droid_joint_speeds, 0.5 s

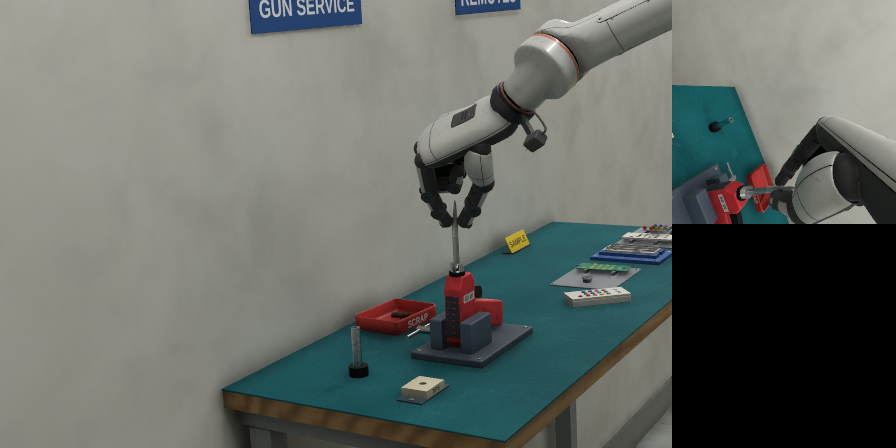R joints -4 -15 127 -23 23 -21, 580 3 996, 26 -37 -89, 90 42 9, 0, tips 21 52 177, 23 79 179, 9 63 97, -14 59 86, -31 57 78. Torso joints 405. Base. Camera -253 1314 1305, 62 -76 -20, -78 -62 -7

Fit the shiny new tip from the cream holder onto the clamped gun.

[-0.01, -0.03, -0.02, 0.04, 0.05, -0.07, 0.96, 0.000, -0.009, 0.000, -0.002, 0.013, 0.000, 0.000, -0.002, 0.012, 0.000, 0.000, 0.008, -0.001, 0.000, 0.004, 0.000, 0.000, 0.000, 0.000]
